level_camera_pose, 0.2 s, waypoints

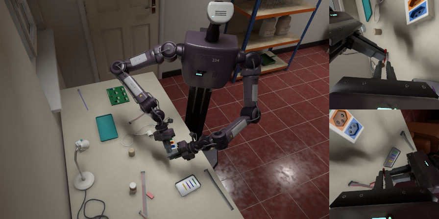R 63 1035 738, 33 78 -54, 78 -55 -31, 5. L 70 1042 703, -81 59 -2, 58 81 -8, 12. Base. Camera 1178, 3 70 72, 100 -4 0
R516759434533578446578445469005 L518760426419559498558581492012 B500500500

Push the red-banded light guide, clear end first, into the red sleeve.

R516759435532578446578446469000 L518760426419558498558581492017
